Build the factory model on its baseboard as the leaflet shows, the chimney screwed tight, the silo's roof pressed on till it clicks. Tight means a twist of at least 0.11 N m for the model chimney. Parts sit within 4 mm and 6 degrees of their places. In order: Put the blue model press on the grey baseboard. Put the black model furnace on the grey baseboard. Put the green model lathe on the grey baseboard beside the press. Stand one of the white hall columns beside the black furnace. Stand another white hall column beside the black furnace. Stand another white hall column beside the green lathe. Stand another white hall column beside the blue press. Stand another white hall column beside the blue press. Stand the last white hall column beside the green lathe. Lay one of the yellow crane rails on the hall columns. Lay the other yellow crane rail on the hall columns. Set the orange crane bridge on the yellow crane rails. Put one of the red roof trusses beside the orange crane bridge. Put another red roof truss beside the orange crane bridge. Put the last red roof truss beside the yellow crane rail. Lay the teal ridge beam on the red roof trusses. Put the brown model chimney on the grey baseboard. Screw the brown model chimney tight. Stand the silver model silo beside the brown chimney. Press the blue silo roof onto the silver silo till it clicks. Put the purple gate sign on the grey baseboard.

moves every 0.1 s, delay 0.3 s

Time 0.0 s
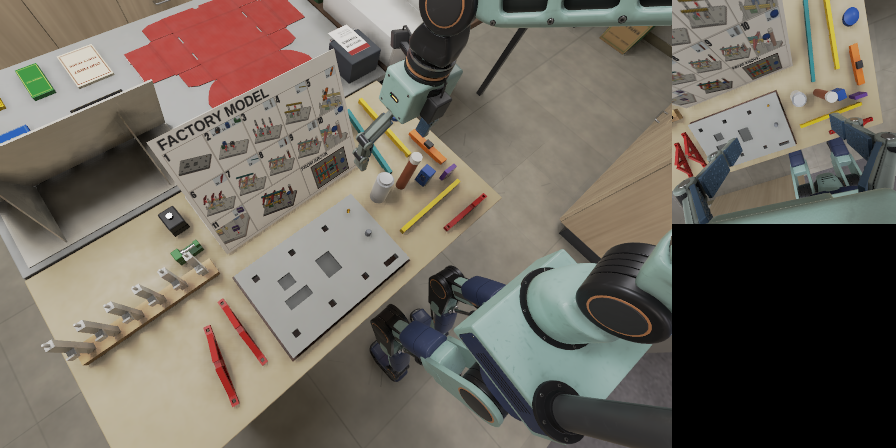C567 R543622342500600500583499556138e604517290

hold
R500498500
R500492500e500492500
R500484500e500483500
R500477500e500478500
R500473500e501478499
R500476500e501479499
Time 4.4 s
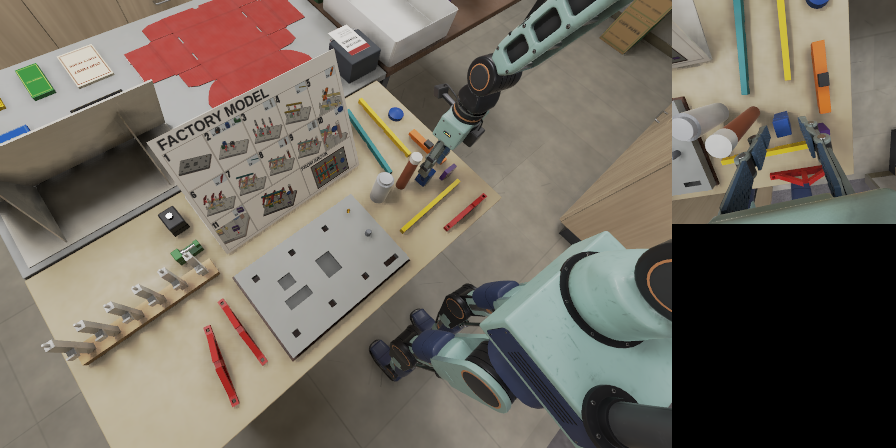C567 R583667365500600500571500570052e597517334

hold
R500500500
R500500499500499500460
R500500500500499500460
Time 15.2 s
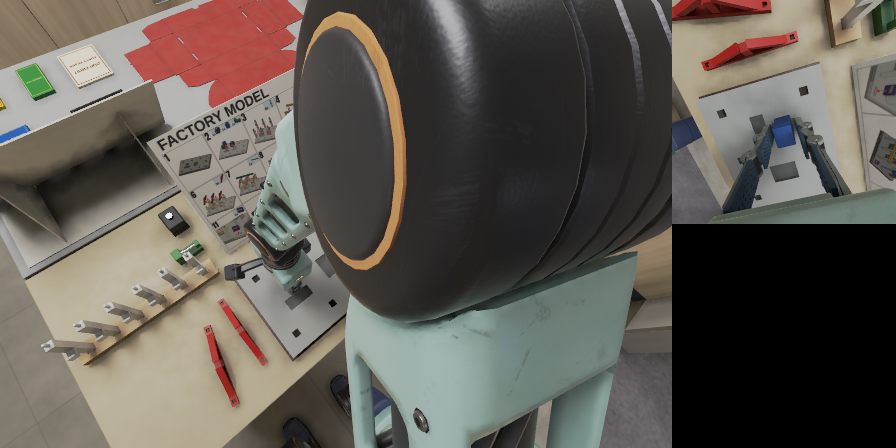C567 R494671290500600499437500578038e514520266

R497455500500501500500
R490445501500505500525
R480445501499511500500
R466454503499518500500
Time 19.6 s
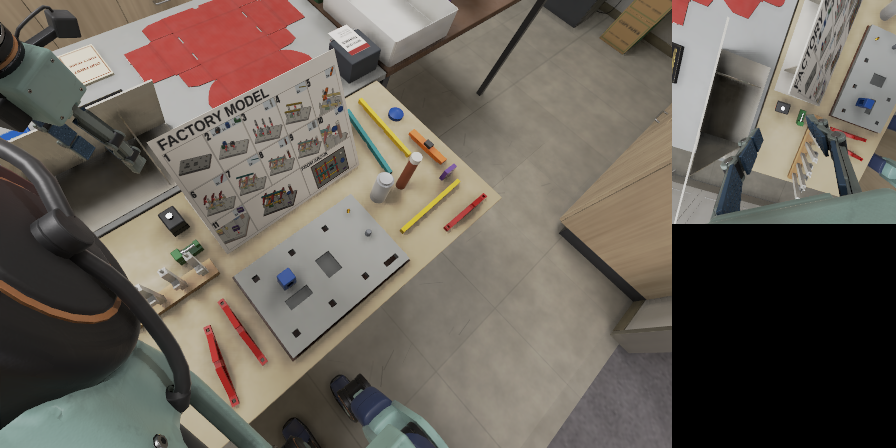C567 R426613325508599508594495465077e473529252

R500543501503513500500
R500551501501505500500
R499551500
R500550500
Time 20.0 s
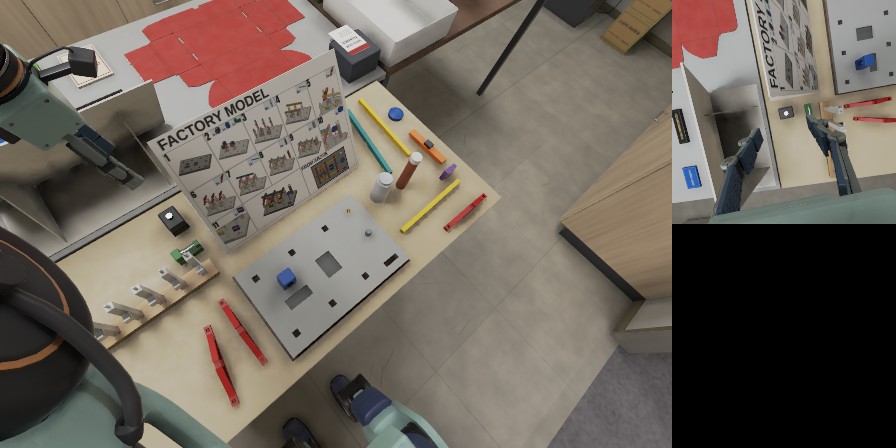C567 R426621326513599511568500427077e468532249

R500551500
R500551500501500501500
R500550500
R500539500
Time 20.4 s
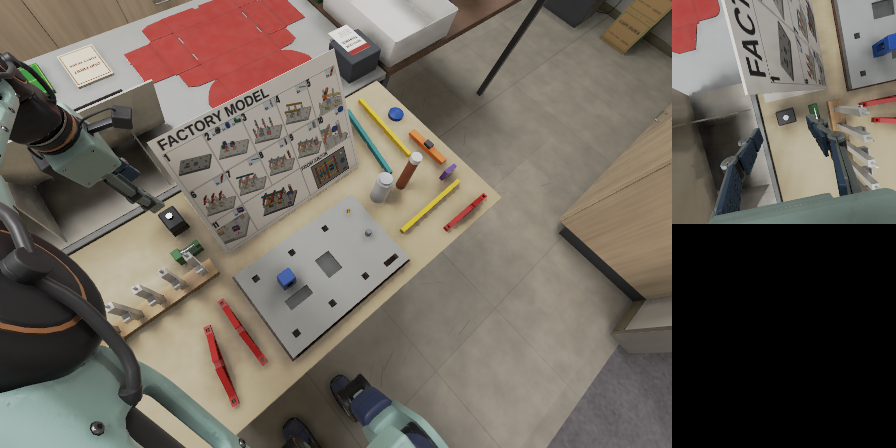C567 R426644326513598511566499425077e464540252

R500527500
R500513500
R500504500
hold
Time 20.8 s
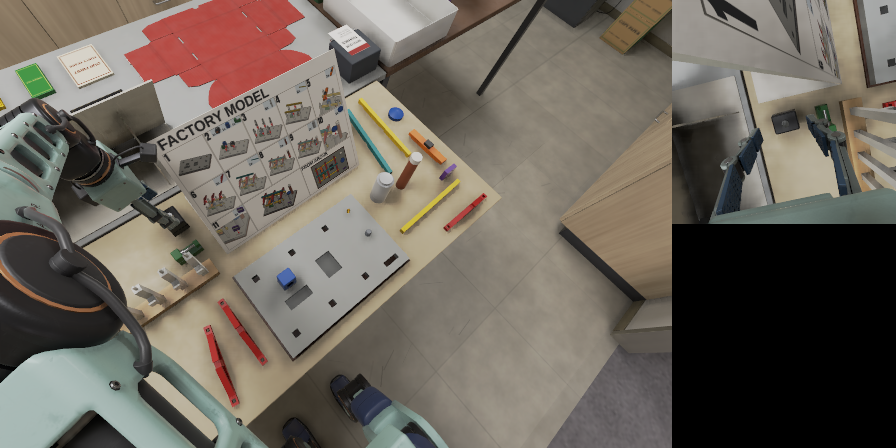C567 R426663326513598512566500425077e461551255

hold
hold
R501506501
R503512501499501500500
R503519501
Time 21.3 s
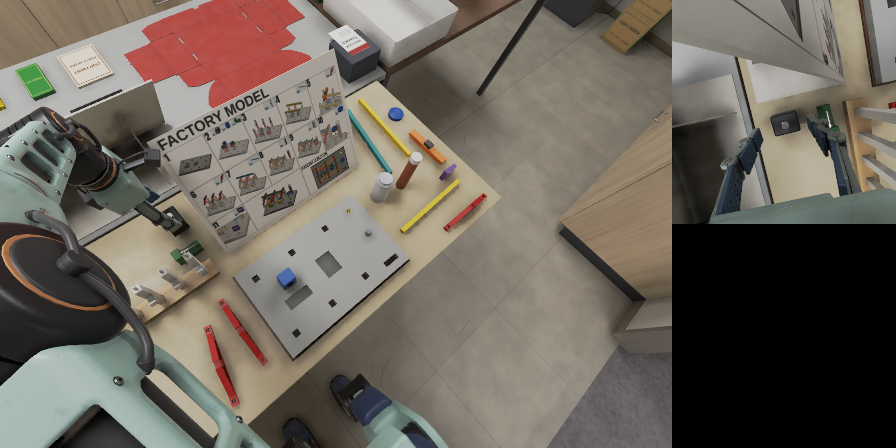C567 R426665326513598512566501425077e461553255

R502522501
R501521500
R500515500
R499507501
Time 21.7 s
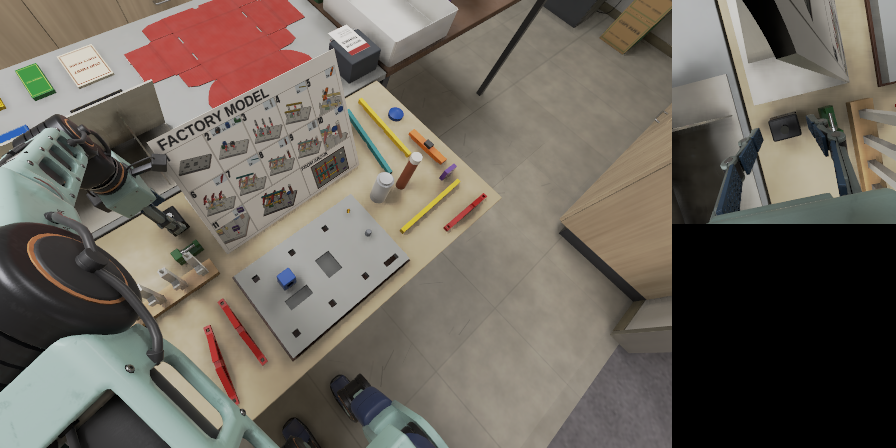C567 R427671326513599511566500425077e461556257

R500503500
hold
R500500500500500499460
R500499500500500499460
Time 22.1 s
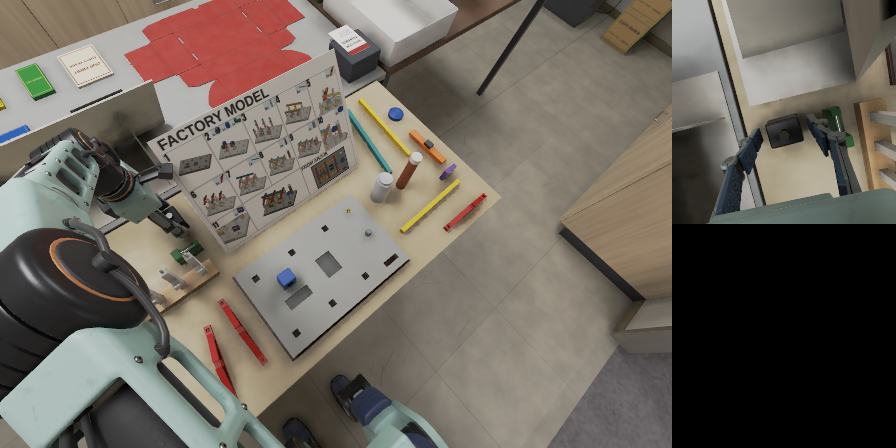C567 R426676326513599511566500425077e460561258

R500500500500500500460
R500500500501500501460
R500500500500500500460
R500500500500500500490
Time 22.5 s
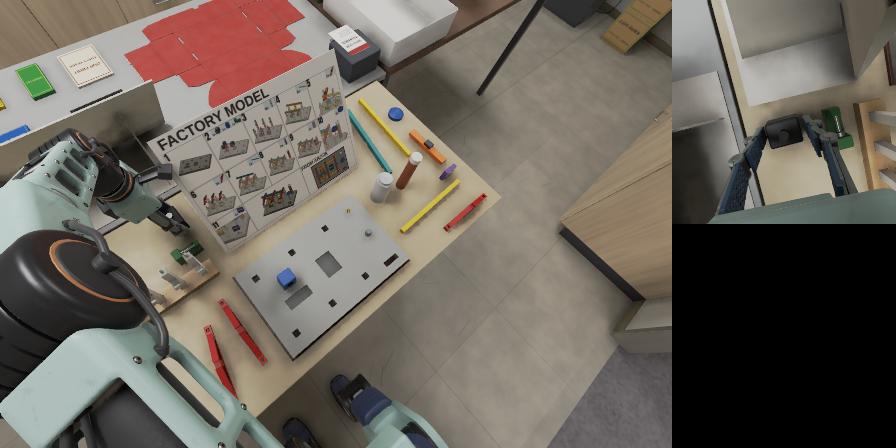C567 R427677326514598511566499425057e460562258

R500499501500500500490
R500492500500500500490
R500485500
R500481500
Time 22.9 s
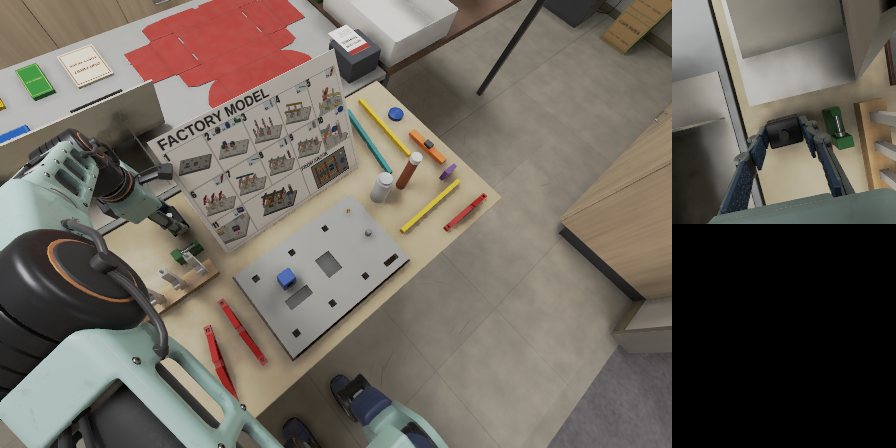C567 R427677326513598511566500425052e460561257

R500482500
R500489500
R500496500
hold
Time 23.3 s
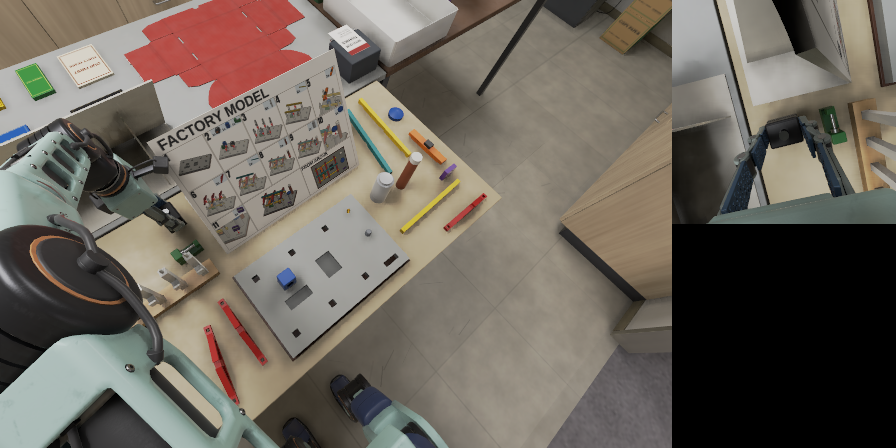C567 R427670326513598511566500425052e460557257

hold
R500489500
R500476500
R500458500
R502446499500498500500
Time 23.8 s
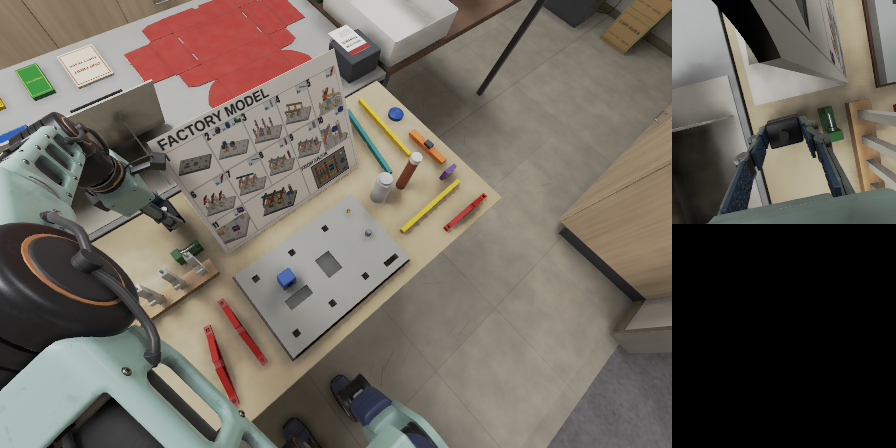C567 R427669326513598511566500425052e461555256

R507440495498493499500
R513441491497487499500
R522451486495477499500
R531462480493468499500
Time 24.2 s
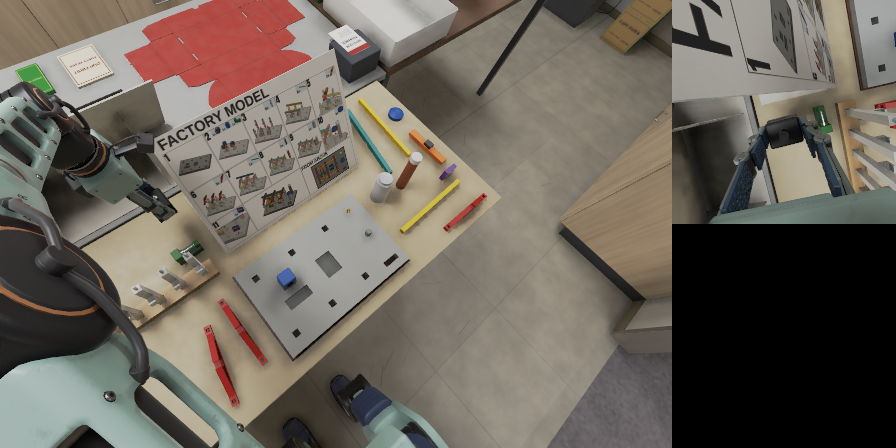C567 R427653326513598512567500425052e463545253

R537477477493462499500
R537490477493461500500
R537498478494461500500
R538500479494461501500e538476499
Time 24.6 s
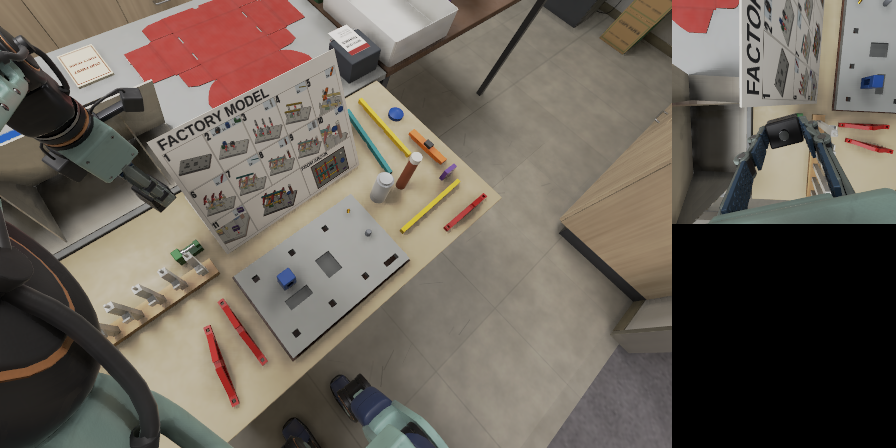C567 R436631320510599509587496452052e474524248

R538500480495461501500e538479500
R538499483495461502500e536483499
R539499485496461502500e535486498
R540499486496461502500
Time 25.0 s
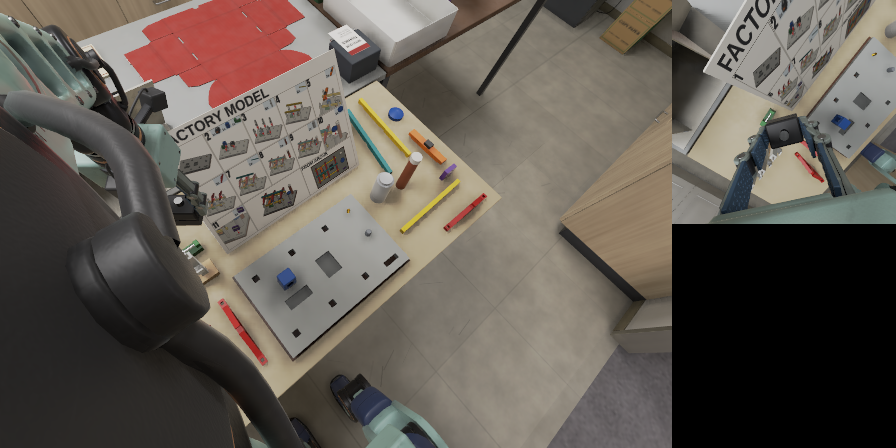C567 R452629310505600506599495509052e490511246

R541499489497460502500
R540500492498460503500
R541500494498461504500
R543500495498461504500
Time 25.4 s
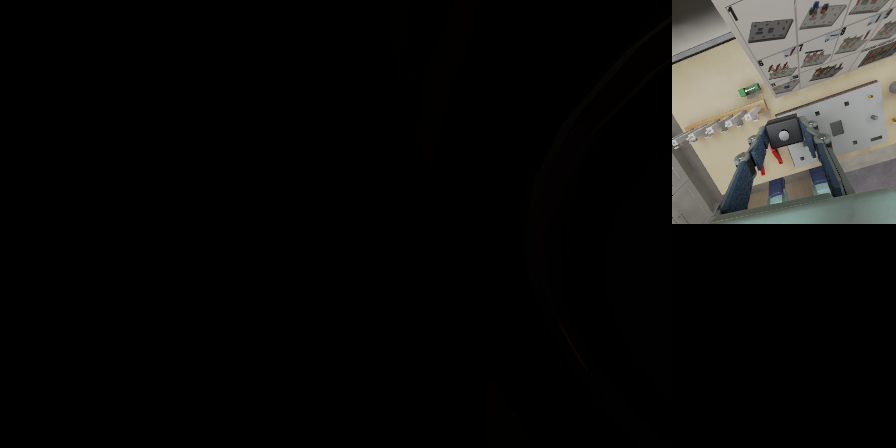C567 R470628303500600501577499564052e506504244

R543499498499461504500
R543500501500460505500
R543504501500461505500
R544511501501461506500
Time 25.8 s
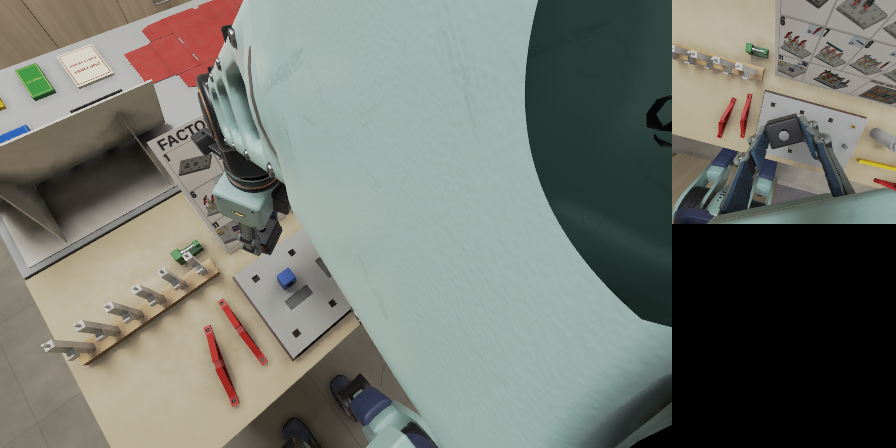C567 R488628300495600497528504596052e520501243

R540524502501465505500
R535536502502469505500
R524545502502478503500
R515549500501487502500
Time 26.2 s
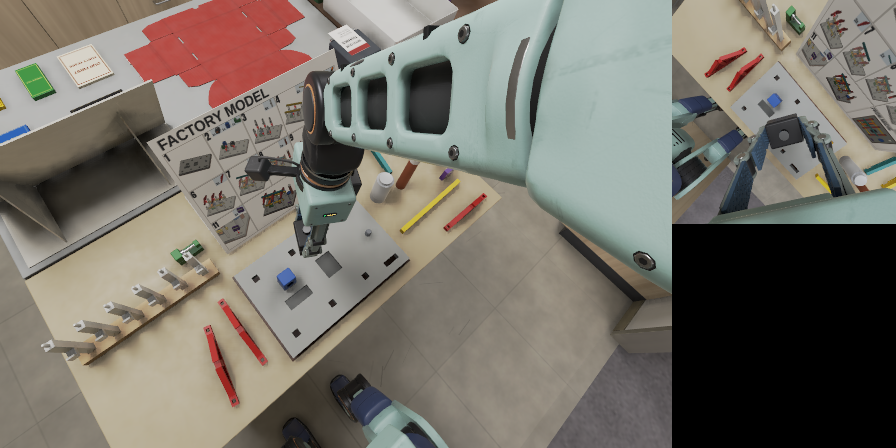C567 R506631301490599492470504595052e533501245

R507551500501494500500
R502548500501498500500
R500538500
R500526500
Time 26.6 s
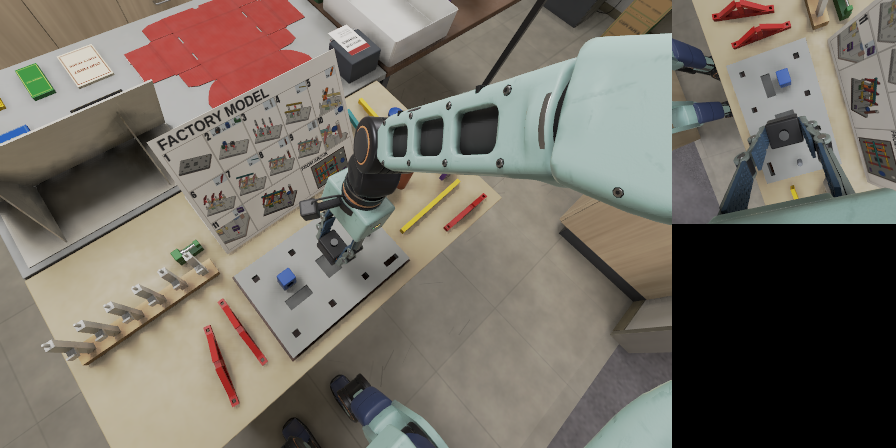C567 R518649301487599489439500579052e544512257

R500513500
hold
hold
hold
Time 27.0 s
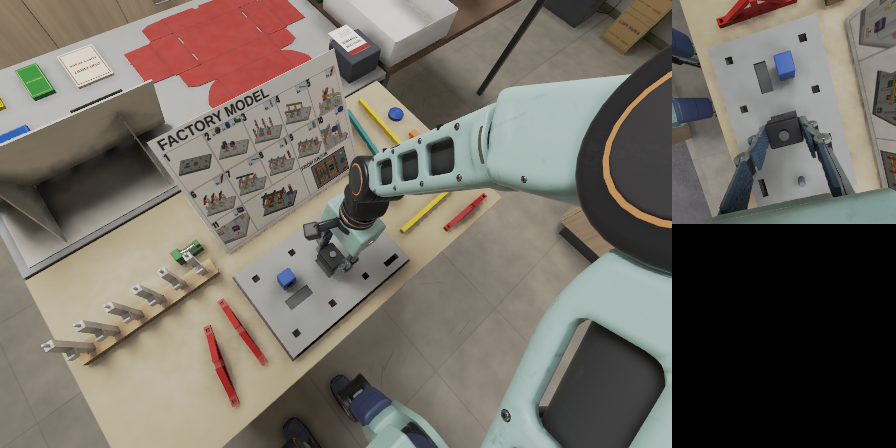C567 R518666301487599490437500578052e545522267

hold
R499503499500499500500
R498507499
R499507500
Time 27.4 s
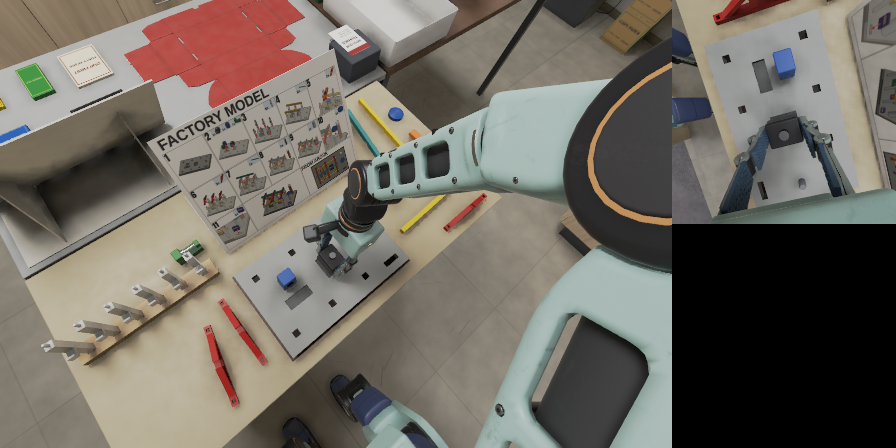C567 R518667301487599490437500578052e545523267

R500505500
R500504500
R500505500
R500506500
